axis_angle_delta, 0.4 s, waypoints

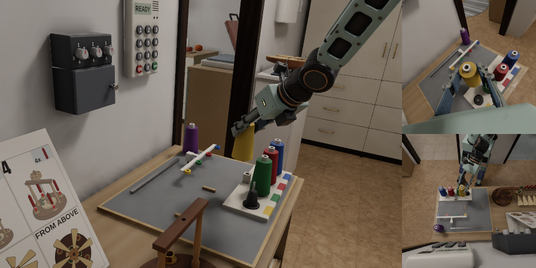R 529 79 218, 71 -17 -68, -23 -97 0, 45. Base. Camera 4 717 499, 69 -63 -35, -65 -76 8

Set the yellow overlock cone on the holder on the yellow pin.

position: -6.5 2.0 -0.8; rotation: -0.01 -0.03 -1.00 8.4; gripper: 3.5
